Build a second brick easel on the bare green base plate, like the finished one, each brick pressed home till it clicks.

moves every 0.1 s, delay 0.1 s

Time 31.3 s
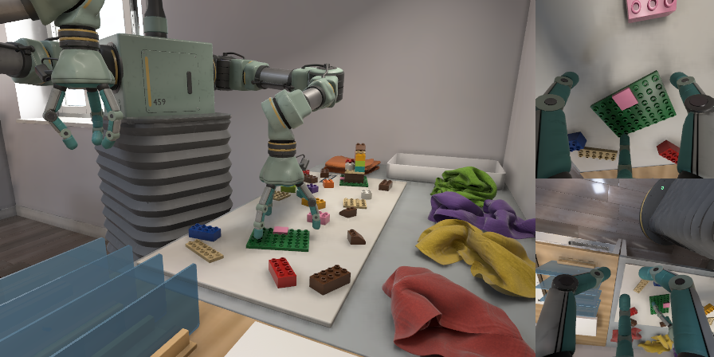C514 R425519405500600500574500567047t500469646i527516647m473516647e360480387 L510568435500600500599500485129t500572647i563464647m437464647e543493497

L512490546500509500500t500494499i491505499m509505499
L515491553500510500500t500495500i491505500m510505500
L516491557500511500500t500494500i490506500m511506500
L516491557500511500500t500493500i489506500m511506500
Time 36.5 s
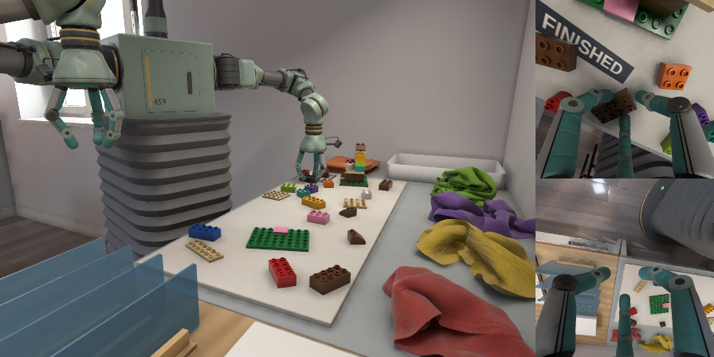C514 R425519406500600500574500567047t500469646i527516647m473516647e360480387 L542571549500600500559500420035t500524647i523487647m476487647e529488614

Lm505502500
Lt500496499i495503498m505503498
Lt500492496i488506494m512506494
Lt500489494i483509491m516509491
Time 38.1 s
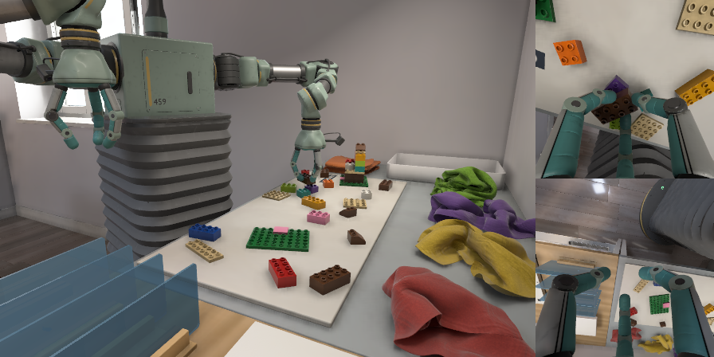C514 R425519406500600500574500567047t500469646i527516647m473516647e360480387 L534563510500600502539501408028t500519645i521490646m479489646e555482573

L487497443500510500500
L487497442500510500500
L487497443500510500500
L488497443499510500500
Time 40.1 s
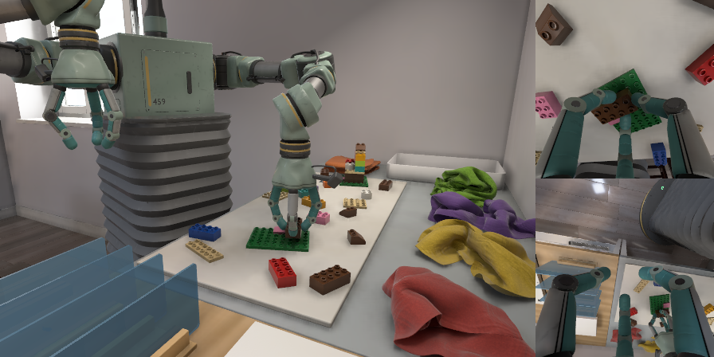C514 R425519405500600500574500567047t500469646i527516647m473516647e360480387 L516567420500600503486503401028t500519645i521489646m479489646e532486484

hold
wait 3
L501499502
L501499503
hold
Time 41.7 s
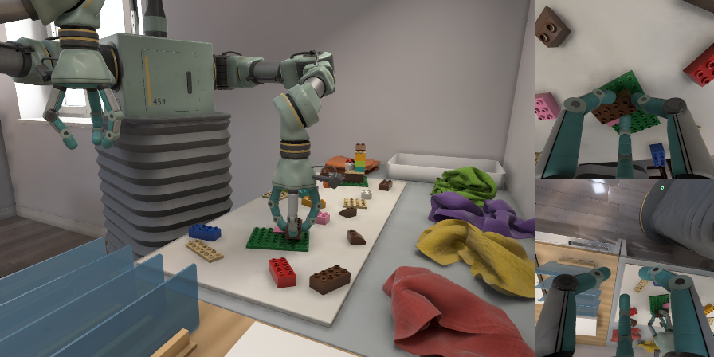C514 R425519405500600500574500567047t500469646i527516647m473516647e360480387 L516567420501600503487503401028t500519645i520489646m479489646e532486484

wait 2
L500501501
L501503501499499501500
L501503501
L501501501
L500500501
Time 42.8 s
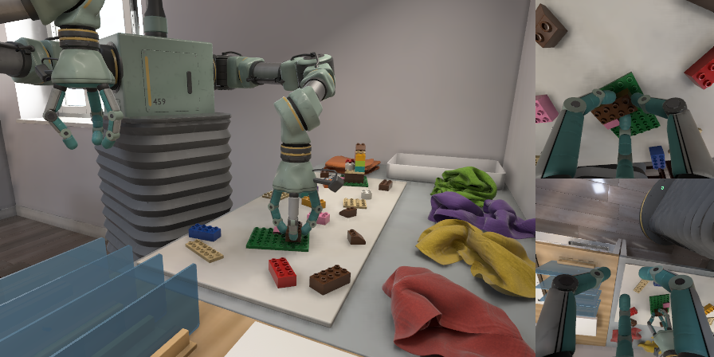C514 R425519405500600500574500567047t500469646i527516647m473516647e360480387 L516568419500600502487502401028t500519645i520489646m479489646e533488484

L500503502m521506490
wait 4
Lm522507490
hold
hold
L500500502t500495498i489504496m512503496
L500498502t500499500i499500500m501500500
Lt500502500i501499500m499499500
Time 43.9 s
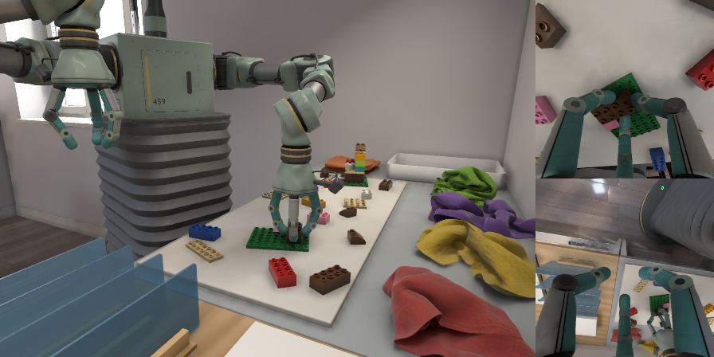C514 R425519406500600500574500567047t500469646i527516647m473516647e360480387 L516569419500600502487502401029t500519645i521488646m479488646e532488484

L500497502t500503500i502499500m498499500
L500493502t500504500i502498500m497498500
L500488502499500500500i503498500
L500483502498500500500t500502500
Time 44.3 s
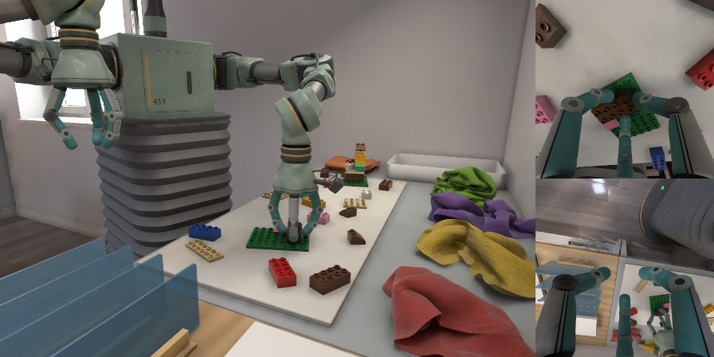C514 R425519405500600500574500567047t500469646i527516647m473516647e360480387 L516568419500600502487502401036t500522645i524487646m476486646e533487484

L500482502t500504501
L500486501t500505501
L499493501499500500500t500505501
hold
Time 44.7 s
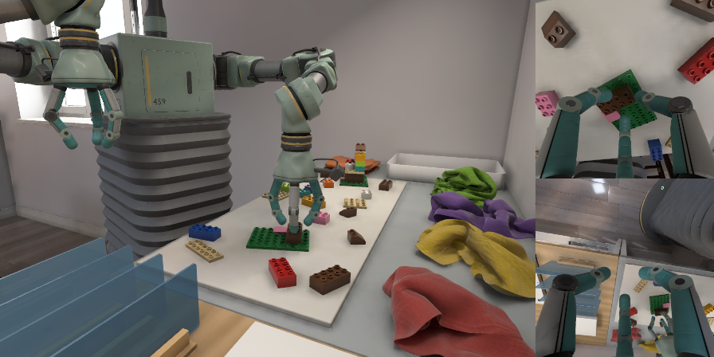C514 R425519406500600500574500567047t500469646i527516647m473516647e360480387 L516563420500600501487501401041t500527646i526485646m474486646e534484485

hold
Lt500501500
Lt500497500i497502500m503502500
L500499503t500496500i496502500m504502500
L501499504t500496500m504502500
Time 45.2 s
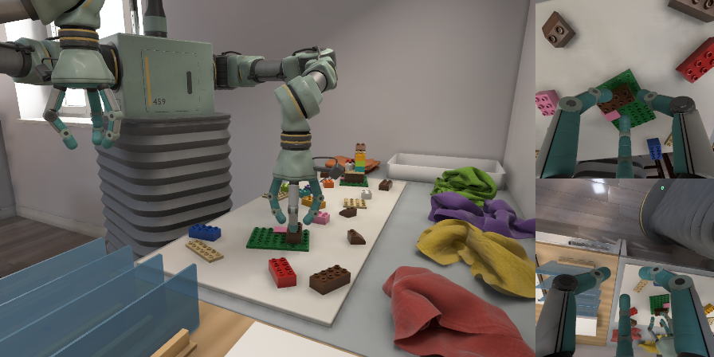C514 R425519405500600500574500567047t500469646i527516647m473516647e360480387 L516563420500600500487500401038t500527646i524487646m476487646e534484485

L501499506t500496500i496502500m504502500
L501499508t500496500i496502500m504502500
L501498509t500496500i496502500m504502500
L501498509t500496500i496502500m504502500
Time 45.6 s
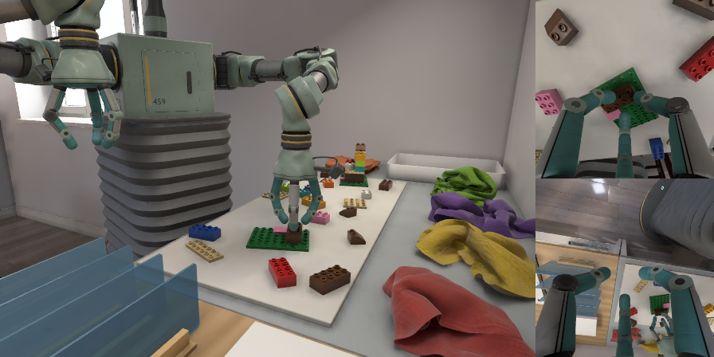C514 R425519405500600500574500567047t500469646i527516647m473516647e360480387 L516563422500600500487500401028t500522646i519489646m481489646e536484487

L501498508t500496500i496502500m504502500
L500499506t500496500i496502500m504502500
L500499504t500496500i496502500m504502500
Lt500496500i496502500m504502500
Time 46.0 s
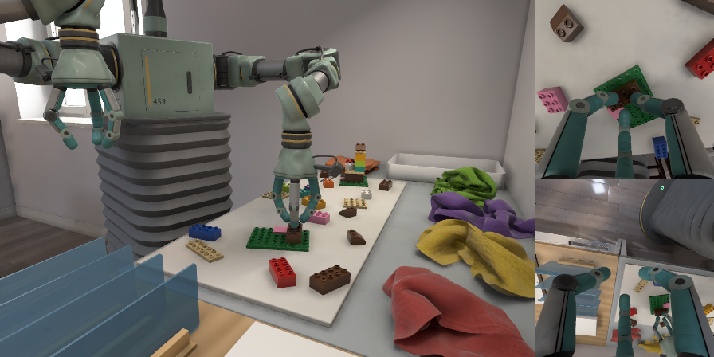C514 R425519406500600500574500567047t500469646i527516647m473516647e360480387 L517563423500600500487500401020t500518646i515491646m485491647e537484488

Lt500496500i496503500m504502500
Lt500496500i496503500m504503500
L500500502t500496500i496503500m504503500
L500502502t500496500i496502500m504503500
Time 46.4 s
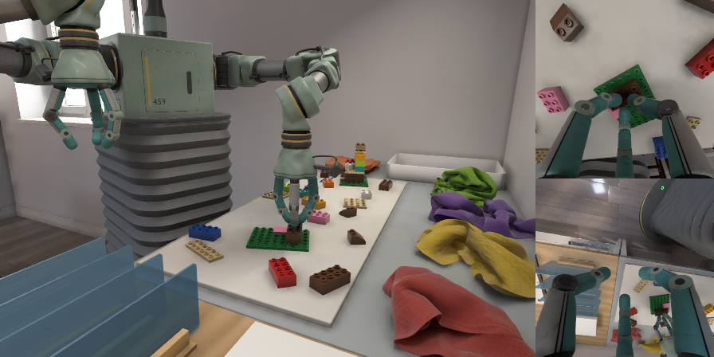C514 R425519405500600500574500567047t500469646i527516647m473516647e360480387 L516563423500600500487500401008t500512646i511494647m490494647e537484488

L500503502t500496500i495502500m505502500
L500504501t500496500i495502500m505502500
L500506501t500496501i495503500m505502500
L500508501t500495500
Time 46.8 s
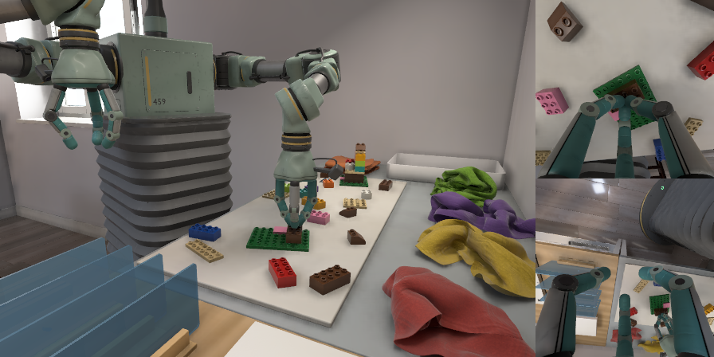C514 R425519406500600500574500567047t500469646i527516647m473516647e360480387 L517565423500600500487500401000t500508647i507496648m493495648e537485488

L500511502t500496498i494504496m506504496
L499515502t500495497i493505496m508505496
L499517502t500492496i489507494m511507494
L500516501t500491496i489508494m511508494
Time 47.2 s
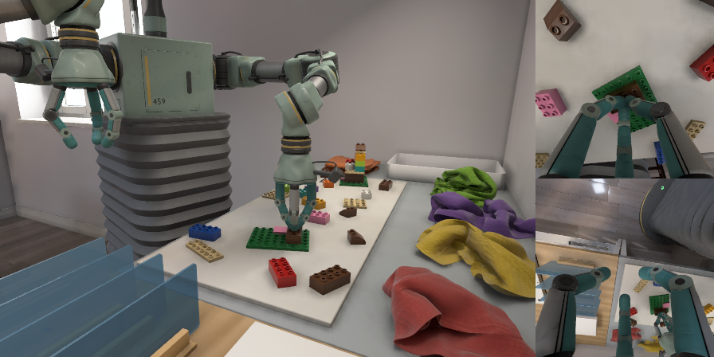C514 R424519406500600500574500567047t500469646i527516647m473516647e360480387 L516566423500600500488500401000t500507647i506496647m495496647e536486488

L500516502t500491495i488508493m512508493
Lt500490494i487509492m513509492
Lt500489494i486509491m514510491
Lt500488494i485510491m515510491
Lt500487493i484511490m516511490
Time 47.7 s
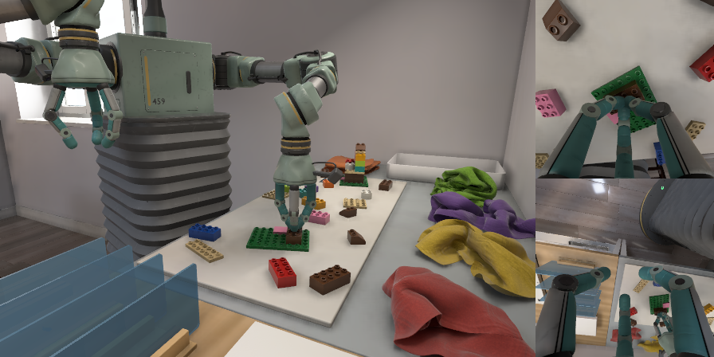C514 R424519406500600500574500567047t500469646i527516647m473516647e360480387 L516566423500600500488500401000t500507647i505496647m495496647e536486488

L500514502
L500504502t500496496i492506494m507506494
L501494503t500512499i509496499m490496499
L503490505500501500500t500521500i521489500m479489500
L506488510i521488501m479488501
L513489520499502500500t500515501
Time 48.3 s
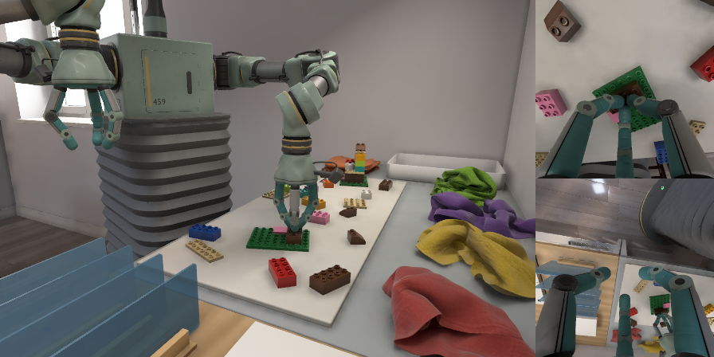C514 R425520405500600500574500567047t500469646i527516647m473516647e360480387 L517565424500600501487501401023t500521646i516491646m484491646e537484489

L521490530499503500500t500507500
L531491539500504500500
L536493545500505500500
L538494548500505500500
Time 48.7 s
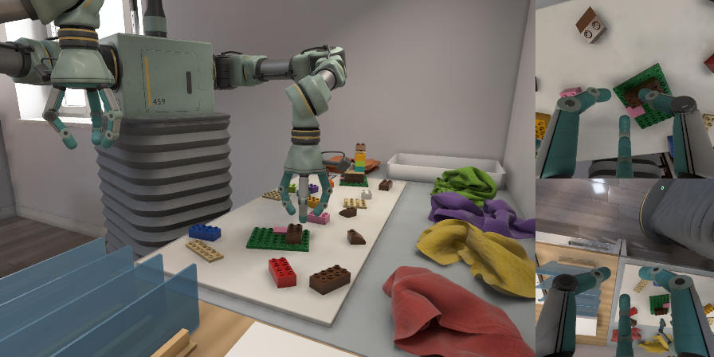C514 R425519406500600500574500567047t500469646i527516647m473516647e360480387 L525561434500600500483500401047t500531647i527484647m473484647e546481501

L538494549500506500500
L538495550500506500500
L539495550500506500500
L539495550500505500500
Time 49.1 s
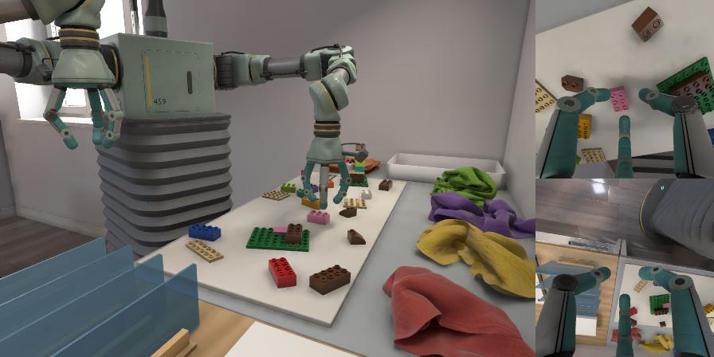C514 R425519406500600500574500567047t500469646i527516647m473516647e360480387 L538560450500600500477500403047t500531647i527484647m473484647e552479515

L539496550501505500500
L538496549501505500500
L538495549501505500500
L538494549500505500500
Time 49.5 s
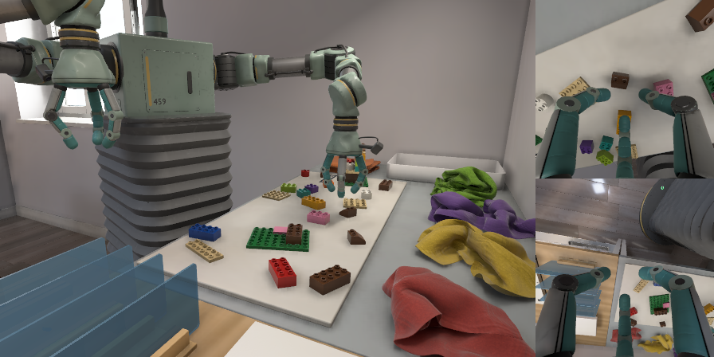C514 R425519406500600500574500567047t500469646i527516647m473516647e360480387 L554559470500600500470500405047t500531647i527484647m473484647e558476539

L538494549500505500500
L538494549500506500500
L538494549500506500500
L539494549500506500500
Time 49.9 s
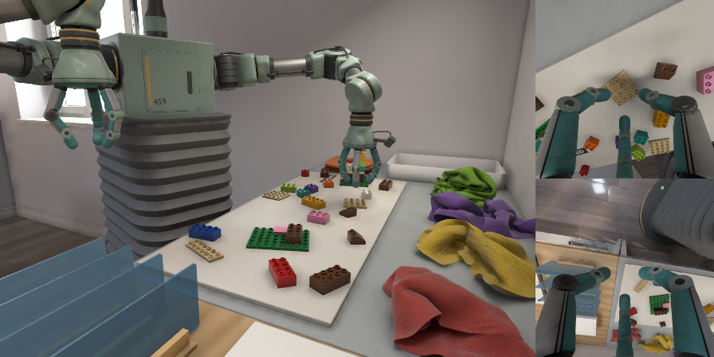C514 R425519406500600500574500567047t500469646i527516647m473516647e360480387 L568557487500600500463500407047t500531647i527484647m473484647e558476556

L539494549501505500500e495497533
L538494549501505500500e494496530
L537494549500505500500
L536495548500505499500
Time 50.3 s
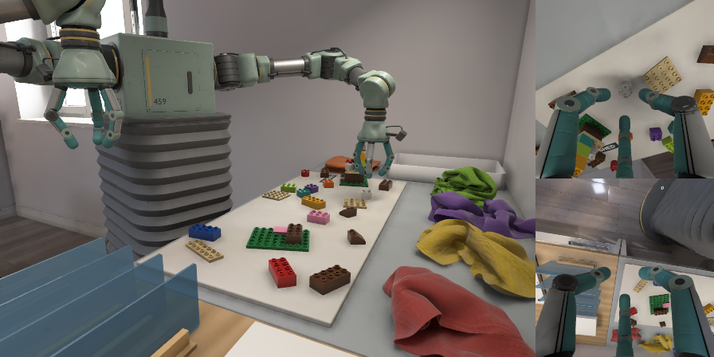C514 R425519406500600500574500567047t500469646i527516647m473516647e360480387 L582555505499600500457500410047t500531647i527484647m473484647e555475569

L535497545500505499500
L530505539501505499500
L525514532501504500500
L516522522
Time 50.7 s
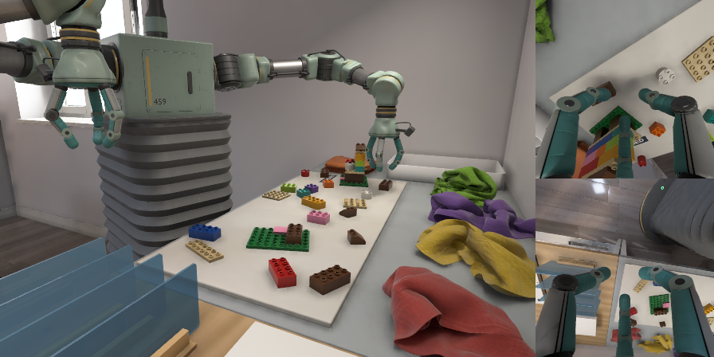C514 R425519406500600500574500567047t500469646i527516647m473516647e360480387 L593555519500600500452500412047t500531647i527484647m473484647e554476575

L510525514500501500500
L504520507
L502513504
hold
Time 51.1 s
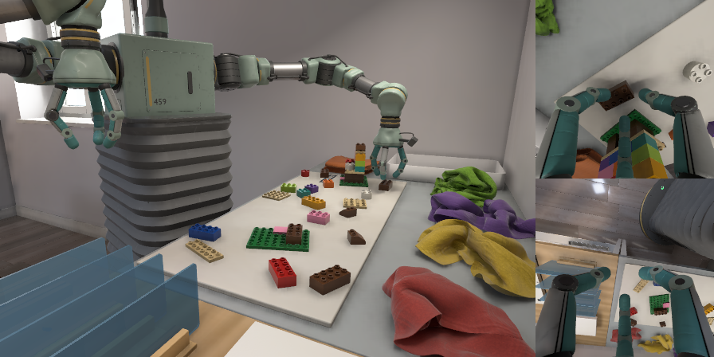C514 R425519406500600500574500567047t500469646i527516647m473516647e360480387 L598564526499600500450500413047t500531647i527484647m473484647e554480575

L499501501
hold
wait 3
L498498499
hold
